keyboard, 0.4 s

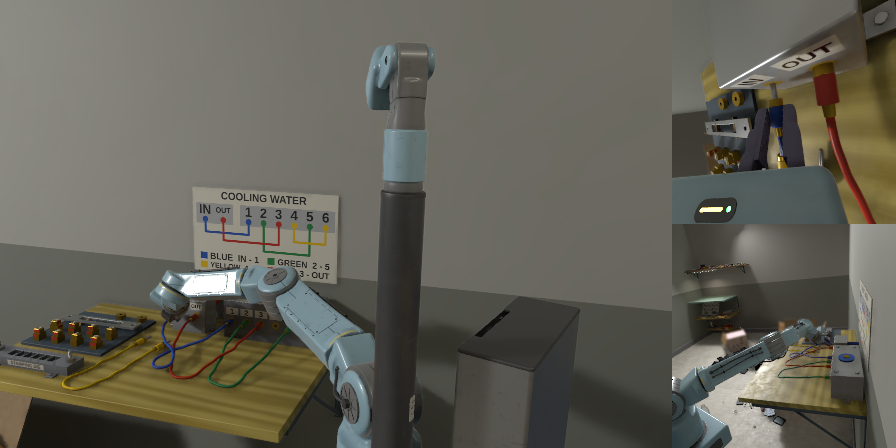R -442 577 1493, -22 67 71, 83 51 -23, 15. Base. Camera 636, 0 20 98, 100 -2 0

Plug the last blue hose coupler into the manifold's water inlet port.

> d10 f1 w24 x15
